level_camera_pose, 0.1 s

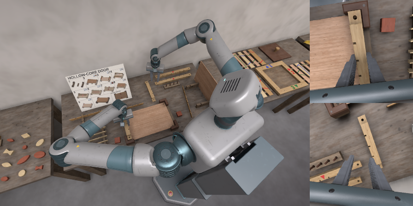R 18 946 800, 0 100 0, -98 0 18, 40. L -192 1008 430, 0 100 0, -94 0 -34, 27. Base. Camera 1904, 2 85 52, 100 -2 0
R504736450500600500402500518040 L452752357500600500406500466027 B500500500

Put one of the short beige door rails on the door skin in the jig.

L452756357500600500406500467000
